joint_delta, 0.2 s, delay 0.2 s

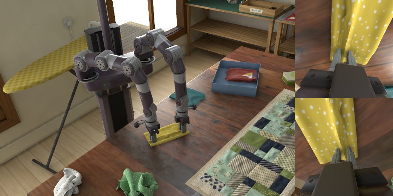R joints -35 80 0 88 -1 11 -48, 396 47 17, 1 0 -100, 100 -9 1, 21. L joints 9 58 39 76 0 6 -104, 411 245 16, 0 0 -100, -100 10 0, 21. Torso joints 853. Base. Camera 1606 -467 1214, -76 32 -56, 44 90 -9

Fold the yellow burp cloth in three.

R508507495484501516491514 L495509490488494512510514 B500500500
